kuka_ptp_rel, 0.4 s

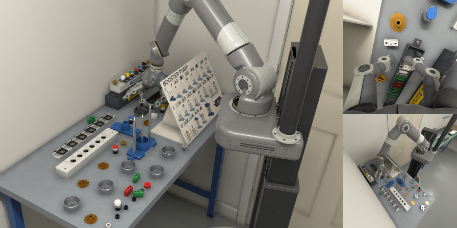R joints 35 47 -7 103 12 34 -65, 495 -342 920, 9 4 -100, 100 -3 9, 20, tips 0 -23 175, 30 124 157, 0 21 178, -30 124 157. Torso joints 892. Base. Camera 140 1292 1903, 13 -84 -53, -98 -19 6

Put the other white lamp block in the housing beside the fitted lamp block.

PTP_REL {A1 5.23, A2 0.30, A3 7.32, A4 -1.24, A5 -13.34, A6 4.67, A7 -24.25}
